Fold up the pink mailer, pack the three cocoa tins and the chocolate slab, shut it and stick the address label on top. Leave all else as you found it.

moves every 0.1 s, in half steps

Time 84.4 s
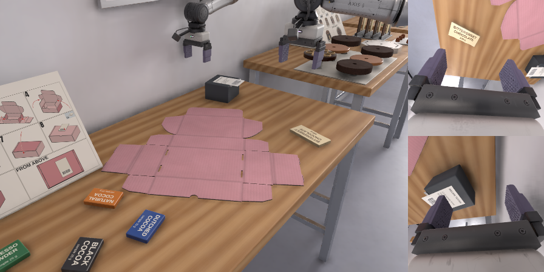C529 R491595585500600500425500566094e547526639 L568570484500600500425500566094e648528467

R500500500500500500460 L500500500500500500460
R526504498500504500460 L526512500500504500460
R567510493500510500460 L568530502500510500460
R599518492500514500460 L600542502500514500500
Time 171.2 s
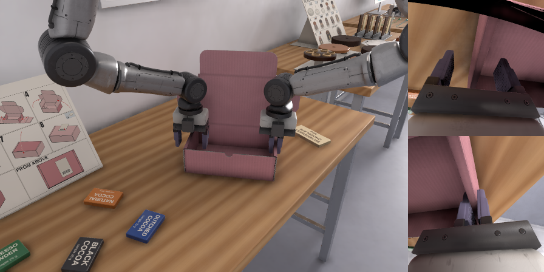C529 R548622448499600497598501481009e609536412 L488624461500600500598500482071e427543419

R502506504500502500540 L500498502
R502504504500502500540 L500476502
R502500504500500498540 L498454500
R500480506502500498540 L498446500e478490502
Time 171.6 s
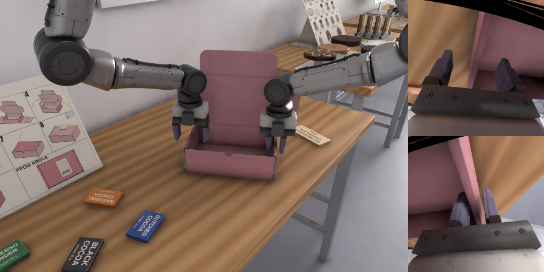C529 R548621449500600497598500481030e609536412 L488617461500600500598500481075e425543418

R499460508506500499540 L498446500
R501452508504498498540 L500444502
R502450504502498500500 L500448498
R500450502 L500468500
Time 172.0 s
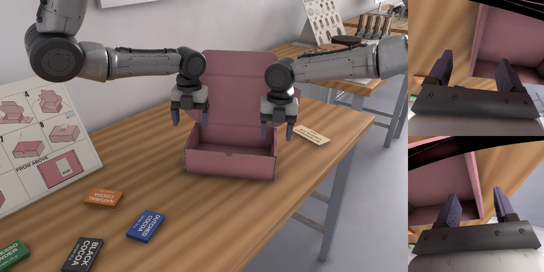C529 R548612450500600500598500482058e612533410 L488607461500600500598500481075e421541418

R500454500
R500472500
hold
hold
L500500500
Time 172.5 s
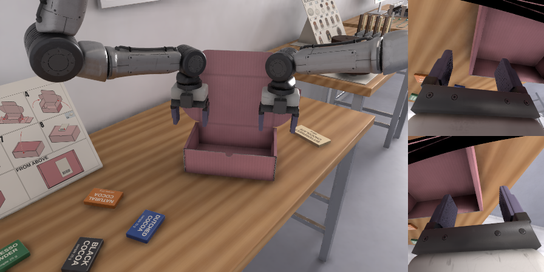C529 R548605450500600500598500482075e613532408 L488605461500600500598500482075e421541418

R506502499500500500505e509498507 L496500496500498500505
R543508488500492500500 L481506482500484500500
R582514475500484500500 L465512467500470500500
R603518464500480500500 L457514456500464500500
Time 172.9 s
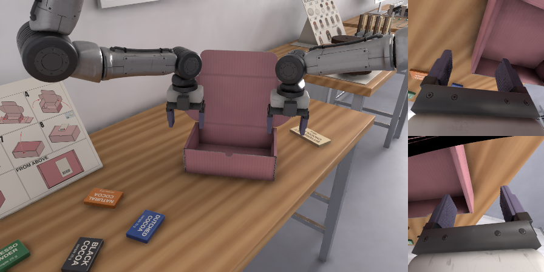C529 R554606449500600500599500486077e621528409 L485606459500600500599500490076e419539413

R603518466500478500500 L453514458500462500500
R601518470500478500500 L453512462500462500500
R603516468500480500500e578444527 L455512460500462500500
R603516468500480500500e572444530 L455514458500462500500
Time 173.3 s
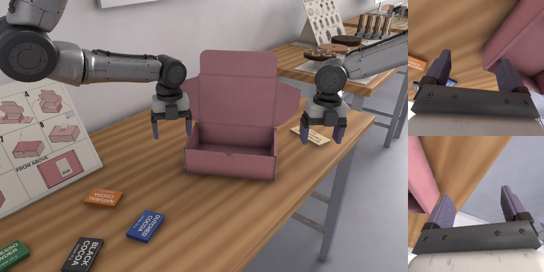C529 R579611440500600500600500503080e639516414 L474609449500600500598500521080e414535402

R598518478500478500500e561452535 L453514460500464500500
R575520518500474500500 L453512460500464500500
R545520560500472500500 L455512460500462500500e479472462
R511516591500474500500 L453512462500462500500e481470464
